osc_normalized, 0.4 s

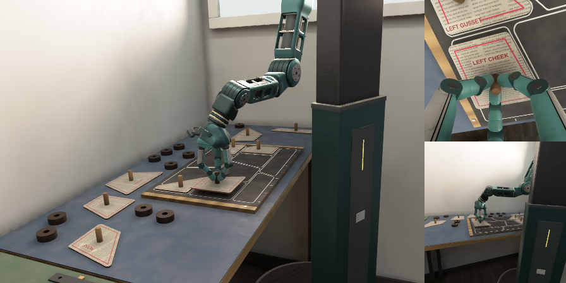R 15 430 879, 0 0 -100, -25 -97 0, 7, tips 0 -11 151, 11 6 151, -10 6 151. Base. Camera -878 1044 1287, 80 -54 -27, -57 -82 -6

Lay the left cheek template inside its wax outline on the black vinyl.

[-0.001, 0.003, -0.023, -0.003, -0.003, 0.005, 0.77, 0.000, 0.000, 0.000, 0.000, 0.000, 0.000, 0.000, 0.000, 0.000, 0.000, 0.000, 0.000]
